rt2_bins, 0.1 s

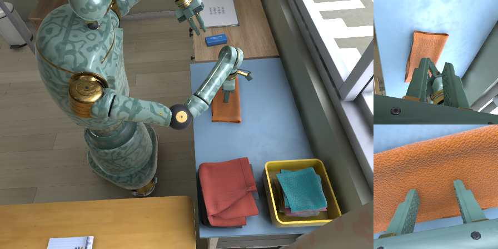R 605 -71 833, -1 -1 -100, -8 -100 2, 48. L 513 139 1012, 46 -30 -84, 88 0 48, 20. Base. Camera 464 -781 1695, -3 55 -83, 100 -3 -6

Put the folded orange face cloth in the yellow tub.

0 128 128 126 128 128 128 145 128 128 128 128 128 128 209 128 128 128
